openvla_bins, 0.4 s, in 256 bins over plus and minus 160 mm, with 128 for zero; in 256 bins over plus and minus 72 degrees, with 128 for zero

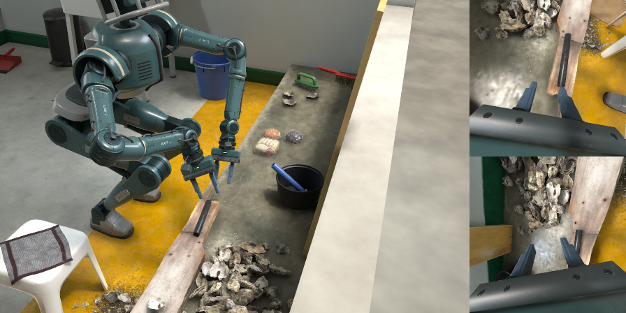R -90 124 1679, 34 88 32, -94 32 11, 50. L -48 92 1905, -13 99 0, -98 -13 16, 43. Camera 1453, 2 -83 -55

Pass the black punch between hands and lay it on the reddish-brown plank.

128 128 128 128 128 128 117 142 114 126 128 128 128 99
